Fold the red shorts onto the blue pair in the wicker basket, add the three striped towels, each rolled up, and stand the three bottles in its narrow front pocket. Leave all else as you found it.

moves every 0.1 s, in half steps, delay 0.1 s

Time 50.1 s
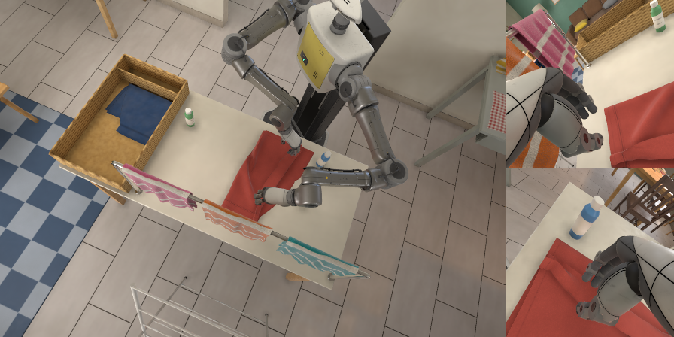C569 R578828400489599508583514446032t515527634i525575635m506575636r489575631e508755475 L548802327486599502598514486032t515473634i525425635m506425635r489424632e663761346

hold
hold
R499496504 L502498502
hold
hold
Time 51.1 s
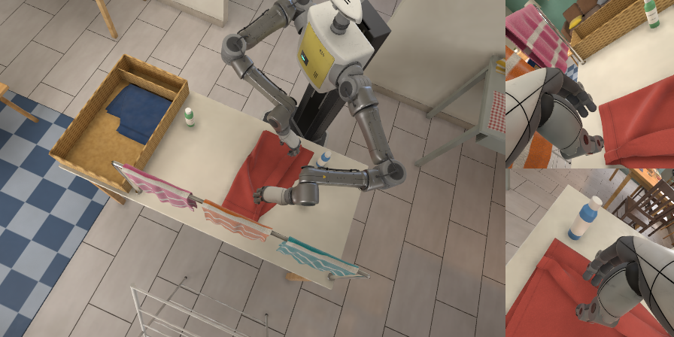C569 R576829398495600504585507448044t514521634i525582635m506581636r489582631e506759477 L548809330493600501598507483045t514480634i525418635m506418635r489418632e660763345

R484514482488494482500 L497560538495510477500
R488514482489494480500 L499558536495510477500
R490514486488492482500 L497554532493510477500
R492516489488494482500 L496550528493510477500
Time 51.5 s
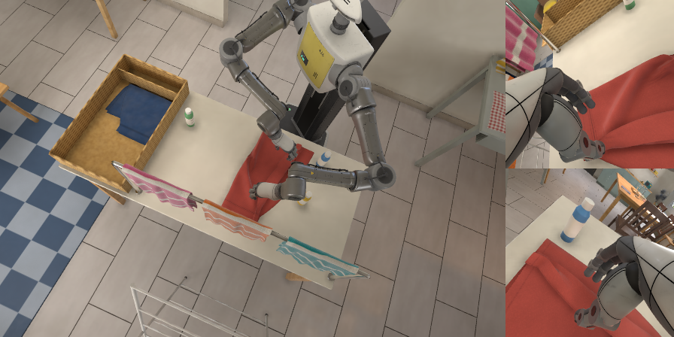C569 R574832394509600496588491453053t513516634i525585635m506586636r489586631e505770481 L548822337511599496596488476053t513484634i525415635m506414635r489414632e652770344

R491518493490494482500 L495546521495510479500
R495516495492494485500 L495542518496508483500
R498518498493496489500 L496538514496506487500
R500518500495498491500 L497538510497504492500
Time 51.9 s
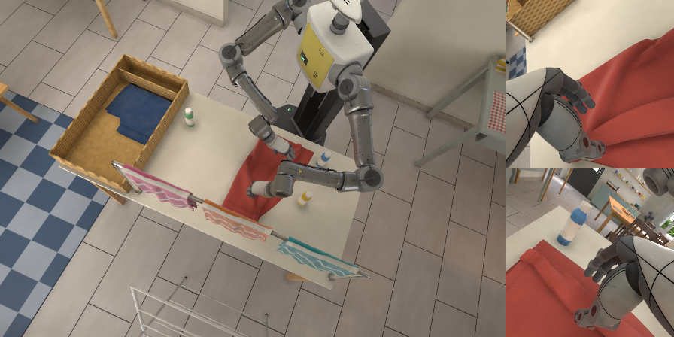C569 R573836392520597490588477457053t513516634i525585635m506586636r489586631e505780484 L547833341524597492592475471053t513484634i525415635m506414635r489414632e645775344

R502520500495498493500 L497536508499504496500
R502520500497498493500 L497534506497502495500
R502520498497500493500 L497532508497502495500
R500522500497500493500 L497528508499504496500
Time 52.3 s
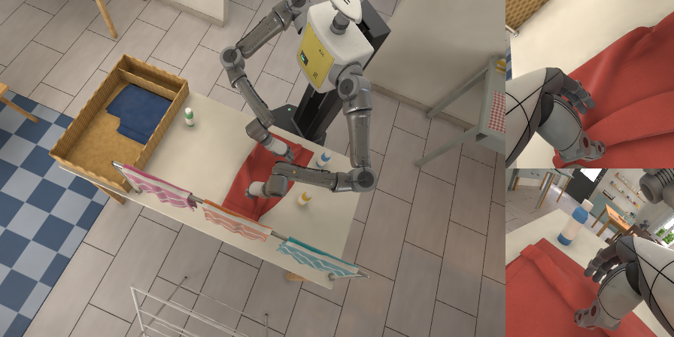C569 R573841391526596488587471459053t513516634i525585635m506586636r489586631e507787486 L546841341528595490590470469053t513484634i525415635m506414635r489414632e641780345

R502524500497498493500 L497526508499504496500
R504522501497498493500e512524498 L499522504497502495500
R504516501497498495500 L499516504497502495500
R504512501 L499510504
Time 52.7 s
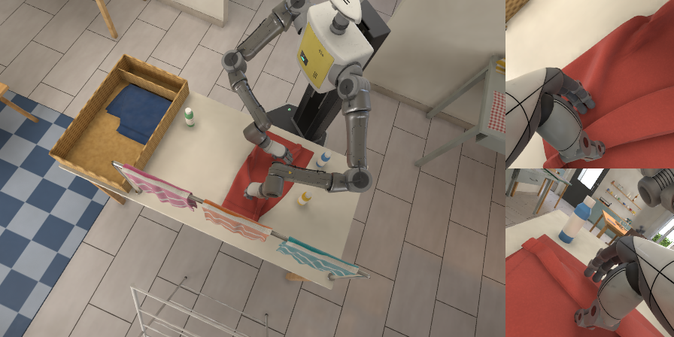C569 R574846390531594486586467461053t513516634i525585635m506586636r489586631e510792486 L546846342531594488589467468053t513484634i525415635m506414635r489414632e638783346

R502506502498500498500
hold
hold
R502498502
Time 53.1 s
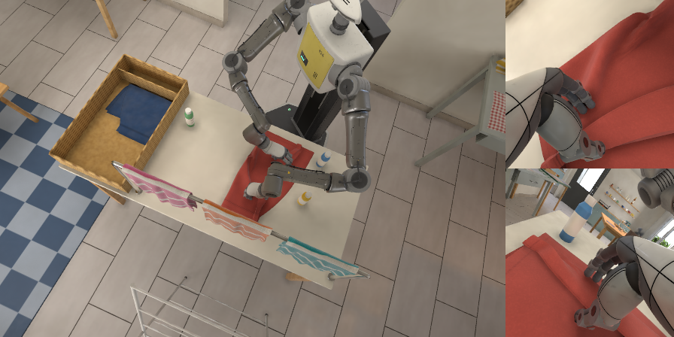C569 R574847390532594486585465461053t513516634i525585635m506586636r489586631e510793486 L546847342532594488588466468053t513484634i525415635m506414635r489414632e638783346

hold
L502498502
hold
L502498502
hold
L502498502
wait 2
R506498501 L506498501
R512498498 L512498498
R521498495 L517498496
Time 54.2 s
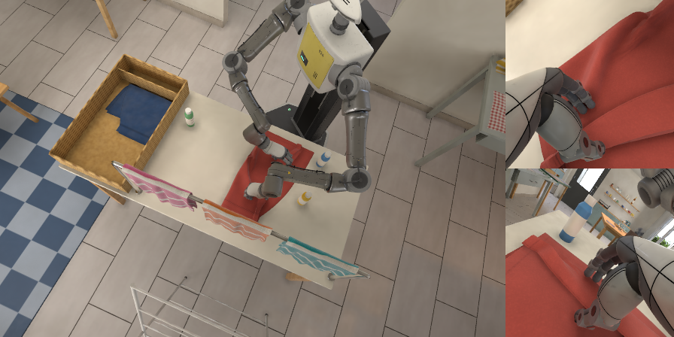C569 R575847390532594486585465461053t513516634i525585635m506586636r489586631e511793486 L547847342532594488588466468053t513484634i525415635m506414635r489414632e639783346

R527498492 L521498495500500498500
R529498492 L523496493
R527498492 L523496493
R527498492 L523498493
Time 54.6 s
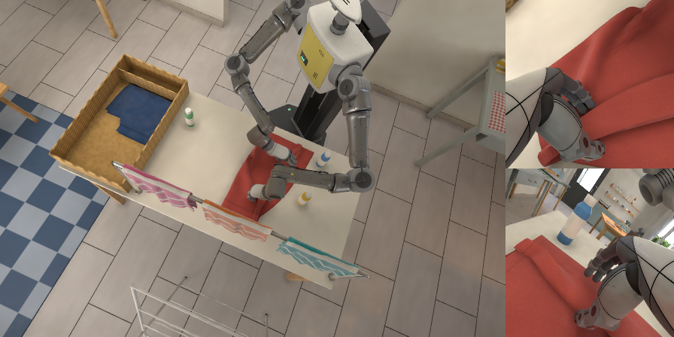C569 R580847387532594486585465461053t513516634i525585635m506586636r489586631e514794482 L551847340532594488588466468053t513484634i525415635m506414635r489414632e643781345

R527498492 L523498493
R527498492e515492480 L523496493
R529496492e512480475 L523496493
R527496492e510474473 L525498493
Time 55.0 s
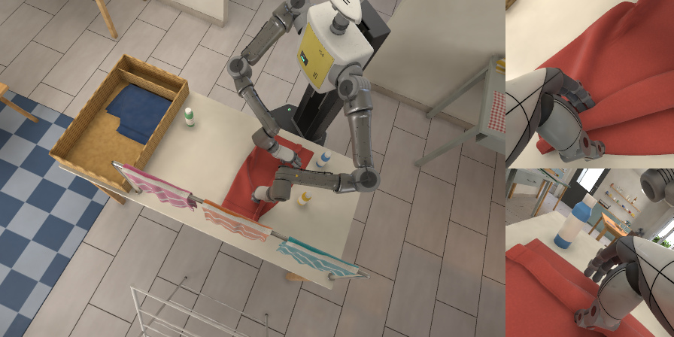C569 R586847385532594486585465461053t513516634i525585635m506586636r489586631e516791478 L556847338532594488588466468053t513484634i525415635m506414635r489414632e648779345

R527498492e512472473 L523498493
R527498492e514474474 L523498493
R527498492 L523496493
R527498492 L523496493
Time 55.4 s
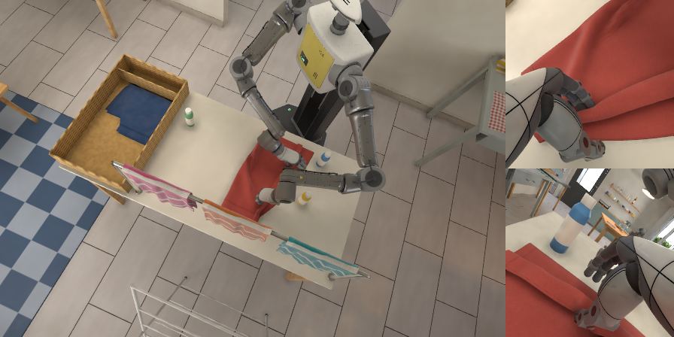C569 R592847382531594486585466461053t513516634i525585635m506586636r489586631e519786473 L561847336532594488588466468053t513484634i525415635m506414635r489414632e652776345

R527498492 L523498493
R527498492500500502500 L523498493
R527496492 L523498493
R527498492 L525498493
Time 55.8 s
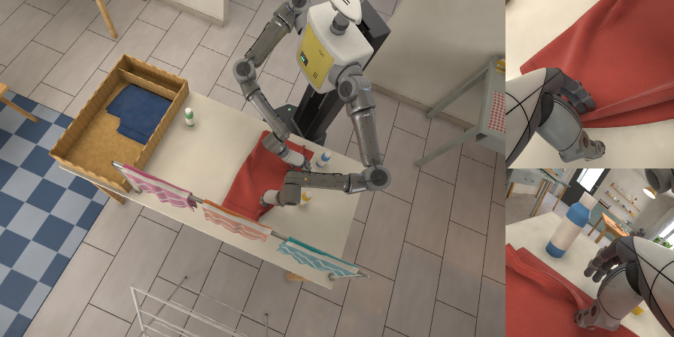C569 R598847380531594486586466461053t513516634i525585635m506586636r489586631e523786469 L566847334532594488588466467053t513484634i525415635m506414635r489414632e656774346

R527498492 L523496493
R527498494 L523496493
R527498494 L523498493
R527498492e525498483 L523498493
